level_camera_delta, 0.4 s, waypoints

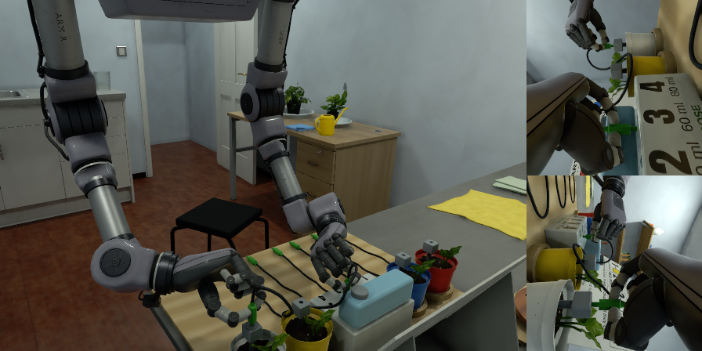R -3 390 496, 73 44 -52, 67 -35 65, 2, tips 14 32 108, 22 54 110, 5 45 63, -12 43 56, -28 40 50. L 168 432 622, 47 43 -77, 69 35 63, 2, tips 14 -32 109, 22 -54 110, 5 -45 63, -12 -43 56, -28 -40 51. Base. Camera 541, 0 32 95, 100 -1 0

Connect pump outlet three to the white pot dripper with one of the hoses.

R500507500500500500498t502511495i499489493m500499502r500498502l500500500 L500506501501500500498t503487494i499511493m500500500r500500500l500500500 B500500500
